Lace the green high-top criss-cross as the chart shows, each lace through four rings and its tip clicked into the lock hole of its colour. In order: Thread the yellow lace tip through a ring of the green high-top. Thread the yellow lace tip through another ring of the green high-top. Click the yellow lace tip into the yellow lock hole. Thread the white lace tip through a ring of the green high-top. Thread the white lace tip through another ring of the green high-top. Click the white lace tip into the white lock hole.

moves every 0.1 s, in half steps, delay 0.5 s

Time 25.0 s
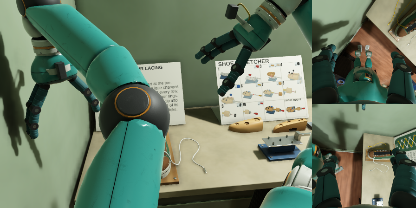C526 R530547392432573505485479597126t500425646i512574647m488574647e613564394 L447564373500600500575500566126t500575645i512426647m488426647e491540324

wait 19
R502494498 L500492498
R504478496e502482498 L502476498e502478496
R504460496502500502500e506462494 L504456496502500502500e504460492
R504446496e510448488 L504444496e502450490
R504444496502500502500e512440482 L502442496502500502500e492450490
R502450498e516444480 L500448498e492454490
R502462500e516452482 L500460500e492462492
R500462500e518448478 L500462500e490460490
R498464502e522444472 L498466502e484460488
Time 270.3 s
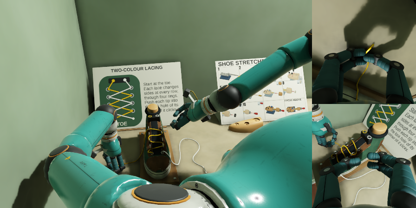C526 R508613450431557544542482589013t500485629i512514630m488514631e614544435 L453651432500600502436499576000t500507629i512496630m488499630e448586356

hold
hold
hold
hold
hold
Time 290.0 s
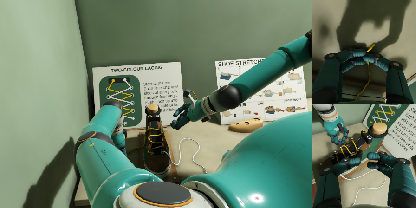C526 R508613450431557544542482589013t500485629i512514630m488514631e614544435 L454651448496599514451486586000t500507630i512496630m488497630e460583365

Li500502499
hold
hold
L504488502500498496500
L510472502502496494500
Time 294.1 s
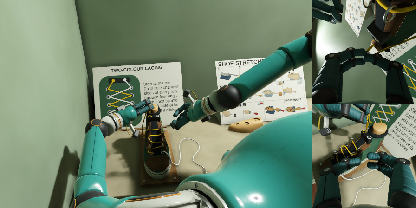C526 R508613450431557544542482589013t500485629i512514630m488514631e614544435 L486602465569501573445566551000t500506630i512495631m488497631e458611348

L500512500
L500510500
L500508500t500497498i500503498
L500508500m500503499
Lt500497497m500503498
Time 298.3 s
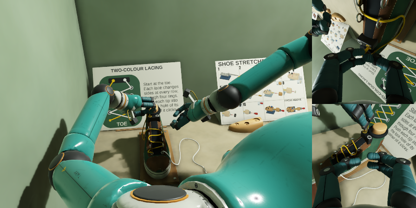C526 R508613450431557544542482589013t500485629i512514630m488514631e614544435 L486607465557556560422559520000t500505629i512494632m488497630e450589356

L498520498
hold
hold
L498516498
L498512500
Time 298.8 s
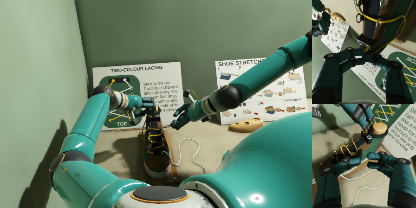C526 R509613450431557544542482589013t500485629i512514630m488514631e614544435 L486608465558555561422560520000t500505628i512493632m488497630e450589356

L498506500
L498502500
L498498500
L498496500
L500496500t500497498
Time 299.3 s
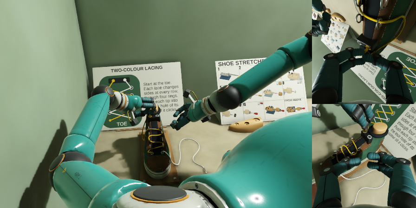C526 R508613450431557544542482589013t500485629i512514630m488514631e614544435 L487608465558555560422560520000t500505628i512493632m488496630e450589356

Li500505497
L498498500
Lt500496498i500505497
Lt500495497
Lm500504497
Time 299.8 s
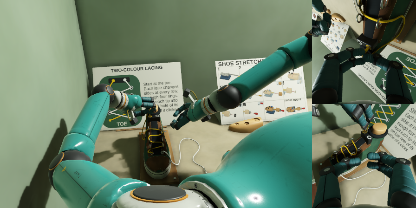C526 R508613450431557544542482589013t500485629i512514630m488514631e615544435 L487607465557556560422559519000t500505629i512494632m488497631e450589356

Lt500494496i500506496m500505497
L498504500t500491494i500509494m500508495
L498510500
L498514498i500510494
L498520498
L498524498t500491494
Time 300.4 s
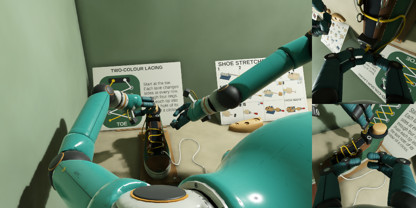C526 R508613450431557544542482589013t500485629i512514630m488514631e615544435 L486607465557556560422559519000t500505629i512494632m488497631e450589356

L498528498
hold
Li500511493
L498526498
hold
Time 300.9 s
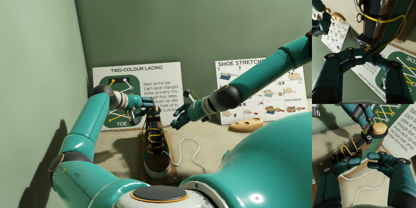C526 R508613450431557544542482589013t500485629i512514630m488514631e614544435 L486607465558555561422560520000t500505629i512494632m488497631e450590356

hold
R508498502506500492500t500496500i500504500m500505500e506498500 L498512498
R520496504512496484500t500490501i500509500m500510500e508498496 L498502498t500497496i500507495m500504496
R536496505520492472500i500509500e518494494 L498500498t500506500i500498498m500495499
R548498503529490462500t500494500e518494494 Lt500512501i500492499m500488500
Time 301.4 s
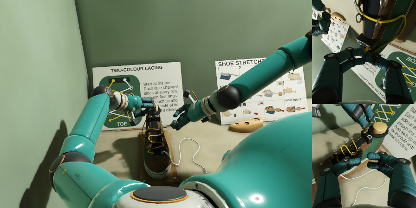C526 R509613450431557544542482589013t500485629i512514630m488514631e614544435 L486608465558554561422560520000t500504629i512493632m488497631e450590356

R548512495527486454500e500484496 Lt500513502i500490499m500486501
R542528485521482448500e478472498 Lt500510501m500490501
R534540477515478446500e460470499 L500500498t500504500i500496500m500496500
R528544472509476446500 L498498496m500499500
R524542472503472446500 L494496494
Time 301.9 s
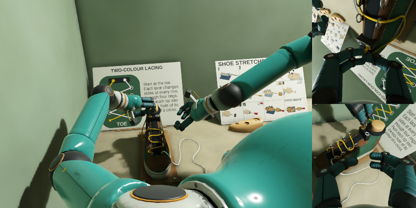C526 R515613451438562549534465587029t500476630i512522630m488522631e618543434 L486608465557556560422559519000t500506628i512493631m488496629e450589356

R520536476499466450500 L492492492
R516532478491462454500 L490490490
R516530480485460456500 L488488488
R514528482483460460500e466476491 L486486488e484488490
R512530482481458462500 L486486488
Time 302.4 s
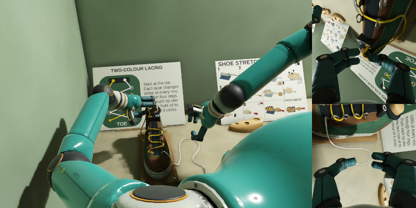C526 R526622445462578550493444583032t500475629i512524630m488524631e608536434 L486607464557556560422559519016t500517629i512484630m488484630e449589355

R510534486477456466500 L488488492
R508544490474456472500 L492496494
R502546498474458480500
R498544504476462486500
R500534504482472490500
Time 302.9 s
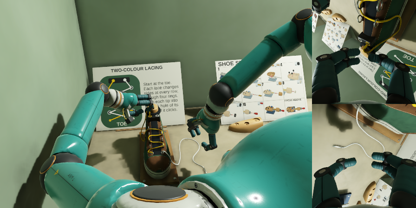C526 R531630439484594531443466575032t500475629i512524630m488524631e599530432 L482603461557556560422559519016t500517629i512484630m488484630e445587353

R498522500488482494500 L500500500
R498510500494490498500
hold
hold
hold
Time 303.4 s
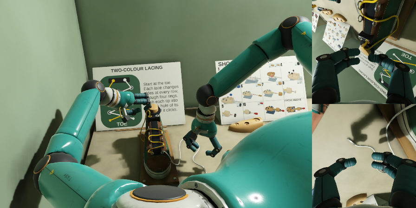C526 R532642438498600505414496551032t500475629i512524630m488524631e594539435 L481602460557556560422559519016t500517629i512484630m488484630e444587352

hold
Le506508502
Le516520506
Le522528508
L500500502e526530510
Le528530510
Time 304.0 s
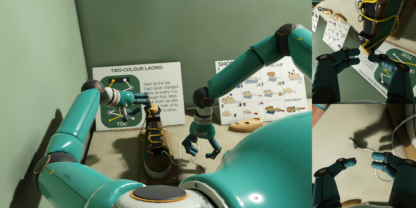C526 R532644438500600501411499546032t500475629i512524630m488524631e593541435 L481602460557556560422559520016t500517629i512484630m488484630e444587352

Le530528510
Le524520508
L502500500
hold
hold
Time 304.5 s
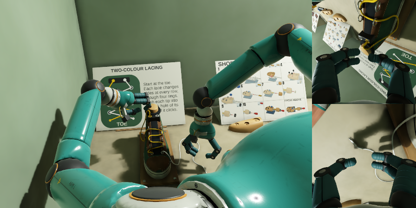C526 R532644438500600501411499546032t500475629i512524630m488524631e593541435 L481602460557556560422559519016t500517629i512484630m488484630e450594354

hold
R502502500500502500500 L498500494494494492500t500498500i500501500m500501500
R502504498500504500500 L494500486484484484500t500496499i500502499m500502499
R502504494500506500500 L490500476473472470500t500499500i500501500m500501500
R502504490500506500500 L489498470463462457500t500498499i500502499m500502499
R504506490500508500500e494494498 L487498466455458451500t500501501i500499501m500499501
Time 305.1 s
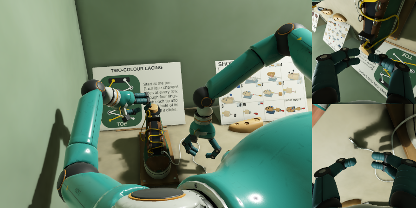C526 R532644438500600501411499546032t500475629i512524630m488524631e593541435 L481602460557556560422559519016t500517629i512484630m488484630e453597355

R504506490500510498500 L487498464453456447500t500499500i500501500m500501500
R502506490500510500500 L487498464453454447500t500501501i500500501m500500501
R504508490500510500500 L487502462453454447500
R506508490500510500500 L489502462453452447500
R504508488500508500500 L489506462453454447500
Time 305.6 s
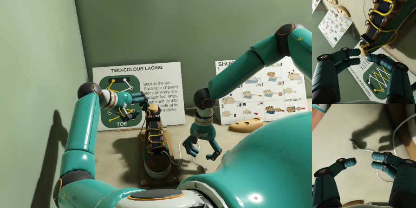C526 R533645436500600501414499550032t500475629i512524630m488524631e593540435 L479602455558555560440579486012t500515629i512485630m488486630e451601350

R502508490500506500500 L491508464453454447500
R502508492500506500500 L493512466453454445500
R502508492 L495516466453454445500
R502510494 L495516468453454445500
R502512496 L495518470453454445500
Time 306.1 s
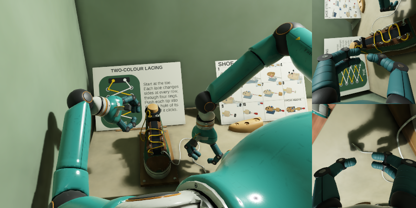C526 R534647434500600501419499558032t500475629i512524630m488524631e592540435 L475602444558553562501576435013t500516630i512485631m488485631e449609342

R500512498 L497520470453454447500e522534476
R500512500 L499522470455454447500
R500512502 L498522472455454445500
R500514502 L498524472455454445500
R500510502 L498524474455454445500
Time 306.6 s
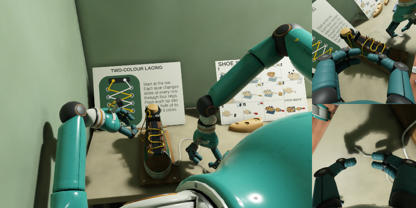C526 R534649431500600501421499561032t500475629i512524630m488524631e591542435 L473606435558550564561525425013t500516630i512485631m488485631e451618334

R500508500 L500528474455454443500
L502532474457454443500
R500504500 L504534478457454443500
L506534480457454445500
L506534482459454447500
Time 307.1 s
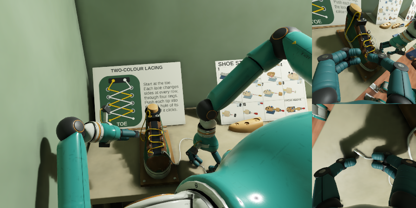C526 R535653432500600501421499561032t500475629i512524630m488524631e590544436 L472612426555549567583459462013t500516630i512485631m488485631e458627327

R500504500i500500501 L506534484463458449500
Rt500500501 L502524488473468462500
L502514492482480478500
Rm500500501 L502508496492490490500
hold
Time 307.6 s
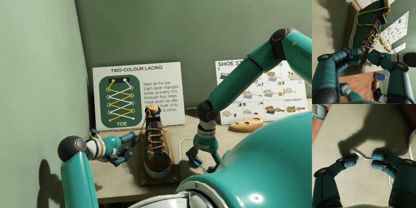C526 R534653432500600501421499561032t500475629i512524630m488524630e590544436 L473621420551549570551417521013t500516630i512485631m488485631e469636321

hold
Ri500501501
Rt500501501
hold
hold
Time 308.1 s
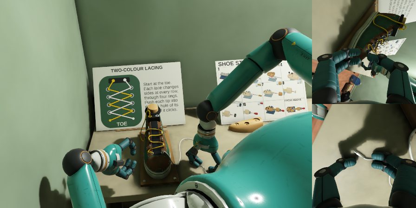C526 R534653432500600501421499561032t500475629i512524630m488524630e590544436 L474626418549549572521413544013t500516630i512485631m488485631e475638319

R500506498t500505500i500495500m500495500
R500506496
Rm500495500
Ri500495500m500495500
Rt500502501i500496501m500495501
Ri500496501
Rt500503501i500496501m500495501
Rt500504500i500495500m500495500
Ri500495500m500495500
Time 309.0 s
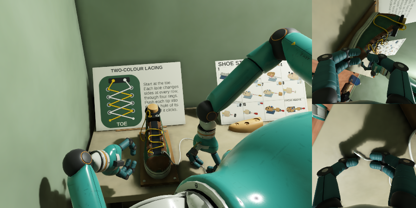C526 R534653431500600502421499561022t500480629i512519630m488519630e590544436 L474626418549549572522413544013t500516630i512485631m488485631e475638319

Rt500504500i500495500m500495500
Ri500495500m500495500
Rt500504501i500496501m500495501
Rt500504501i500496501
Rt500504501i500496501
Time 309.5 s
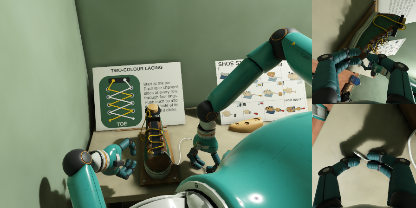C526 R534653431500600502421499561012t500484629i512513630m488512630e590544436 L474626418549549572522413544013t500516630i512485631m488485631e475638319

Rt500504500m500499500
Rt500504500m500499500
Rt500501499i500499499m500499499
Rt500502498i500497498m500497498
Rt500503497i500496497m500496498
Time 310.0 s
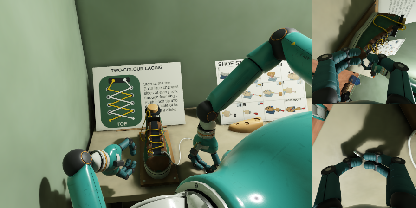C526 R534653431500600502421499561000t500489629i512506630m488505630e590544436 L474626418549549572522413544013t500516630i512485631m488485631e475638319

hold
hold
R502498498
R502490498
R500476500
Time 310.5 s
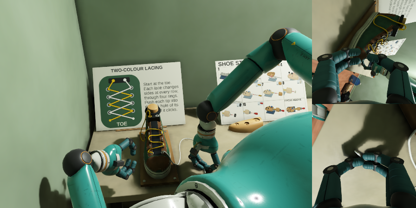C526 R534653431500600502421499561000t500491629i512505630m488503629e590544436 L474626418549549572522413544013t500516630i512485631m488485631e475638319

R500470500
R500476500t500502499i500497499m500500501
R500484500
R500492500
Ri500497499m500499499
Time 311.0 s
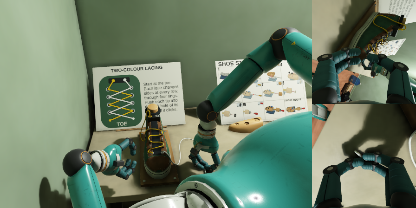C526 R535652431500600501421499561000t500491628i512505630m488501629e591542436 L474626418549549572522413544013t500516630i512485631m488485631e475638319

hold
hold
R494496490500508500500
R488488478500516502500e486484494
R479478460502524504500
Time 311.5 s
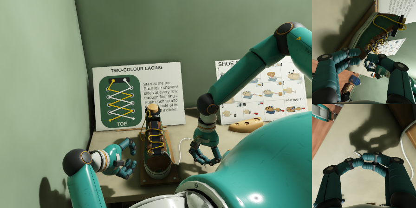C526 R534647431500600502421499561000t500491628i512505630m488502630e593540435 L474626418549549572522413544013t500516630i512485631m488485631e475638319

R471470444504534504500
R465468435504542504500
R463468439504544506500
R461470451504546506500
R459474463506548504500e450476477
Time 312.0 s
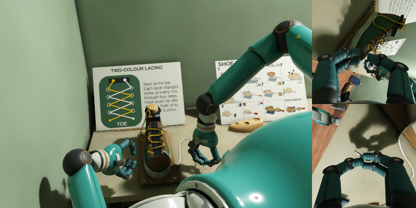C526 R532644426498600502428497570000t500491629i512505630m488502629e590537434 L474626418549549572522413544013t500516630i512485631m488485631e475638319

R454478473506550504500e446478475
R450478477506550504500e446484473
R452480483506550504500
R452478491508550504500
R454480501508548502500 L500502500
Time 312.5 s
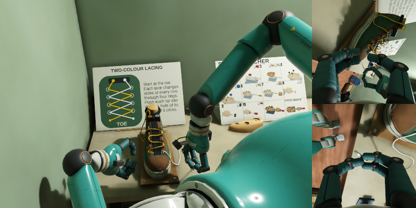C526 R521636412496600509464490593000t500491629i512505630m488502629e578530429 L474626418549549572522413544013t500516630i512485631m488485631e475638319

R458480513508548500500
R459478531508548500500
R461478547508548500500e470500482
R463482557508548500500
R467490561508548498500
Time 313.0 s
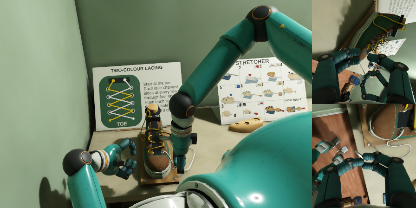C526 R508630408498598517511483598000t500491629i512505630m488502629e564526422 L474626418549549572522413544013t500516630i512485631m488485631e475638319

R477504560506544498500
R485516556506538498500
R491516544504524498500
R495514530
R498510520
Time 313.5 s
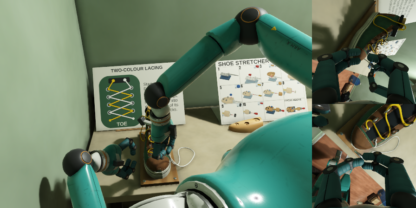C526 R498625421509597523553476581000t500491629i512505630m488502629e556528417 L473626418549549572522413544013t500516630i512485631m488485631e475638319

R498506512
hold
hold
hold
hold
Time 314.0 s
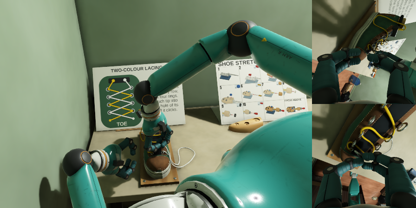C526 R495628432514596523567473569000t500491629i512505630m488502629e553535418 L473626418549549572522413544013t500516630i512485631m488485631e475638319

hold
R500502502504498498500 L500502506500502500500
R498502502510496498500 L500506514500504500500
R496504504518490496500 L498510526500506500500
R494506506520488494500e474492474 L497514536500510500500
R492506504512492496500 L499516542500510500500
R490504502 L501514544500510500500
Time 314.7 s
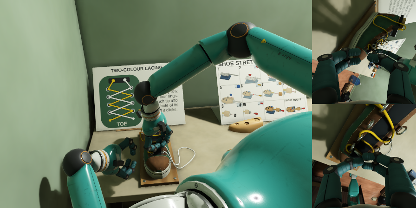C526 R495628433514596524567473569000t500491629i512505630m488502629e553536418 L473626418549549572522413544013t500516630i512485631m488485631e475638320

R488506500 L505514544500514500500
R486504500 L509506542500516500500
R486502500 L513500536500520502500
R488500498 L515498532500522502500
R492498498 L518496526500524500500
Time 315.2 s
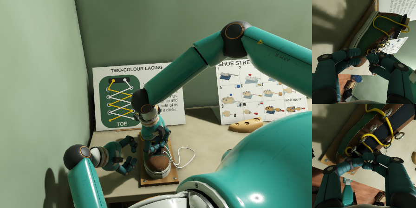C526 R494629434515592537561462570000t500491629i512505630m488501629e548535414 L473629427554549568525413542013t500516630i512485631m488485631e472634328

R494500500 L518494516500522500500
L512494510500516500500
L508498506500510500500
hold
hold
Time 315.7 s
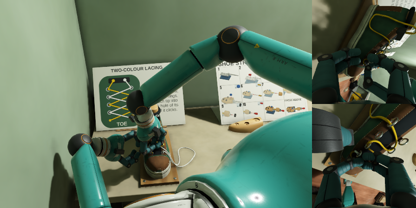C526 R490630434515592537561462570000t500491629i512505630m488501629e546537412 L477630437566549557533413537013t500516630i512485631m488485631e468624340

L500498500
hold
hold
hold
L502500498498500502500
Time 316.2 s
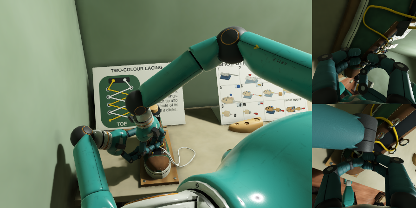C526 R490630434515592537561462570000t500491629i512505630m488501629e546537412 L480629439572549549537413533013t500516630i512485631m488485631e467621343

L504500496496500506500
L508500492494500510500
L512500490494500512500
L512500494496500508500
L512500498
L510500498498500500500
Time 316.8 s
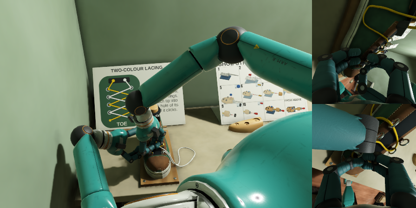C526 R490630434515592537561462570000t500491629i512505630m488501629e546537412 L480629438571551549538414534013t500516630i512485631m488485631e467621343

L506500500
hold
hold
L500500500
hold
